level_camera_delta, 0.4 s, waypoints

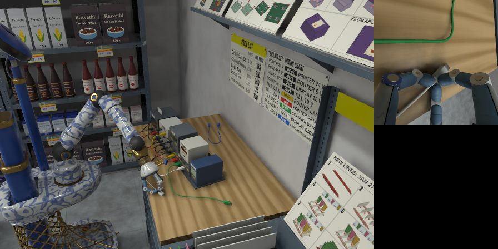R -148 932 1100, 42 78 -47, -40 -31 -87, 7, tips 0 -12 132, 11 6 133, -9 6 132. Base. Camera 1790, -1 46 89, 100 2 0

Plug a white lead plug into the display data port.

R500502499497500498493t500503498i496498497m504496497 B500500500
